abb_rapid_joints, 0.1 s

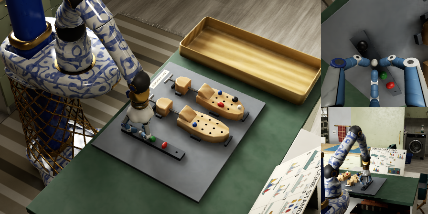R joints 37 32 23 116 -19 36 -31, 453 -121 38, 0 2 -100, 87 50 1, 25, tips 0 -20 133, 18 10 132, -17 10 133. Torso joints 536. Base. Camera 1097 -1032 1357, -36 58 -73, 84 54 1
MoveAbsJ [37.1,32.0,23.4,115.8,-19.1,36.2,-31.2], vmax, fine, tool0;
g_MoveTo 24.7;
Set_thumb [0.0,-20.3,132.8];
Set_index [17.9,10.1,132.3];
Set_middle [-17.5,10.2,132.5];
Set_torso [536.0];
Set_base [0.0,0.0,0.0];

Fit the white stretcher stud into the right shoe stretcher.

MoveAbsJ [36.6,32.7,22.9,115.8,-19.5,35.4,-30.8], vmax, fine, tool0;
g_MoveTo 24.4;
Set_thumb [0.0,-20.3,132.9];
Set_index [17.9,9.5,132.2];
Set_middle [-17.5,10.3,132.4];
Set_base [-0.1,-0.2,0.0];
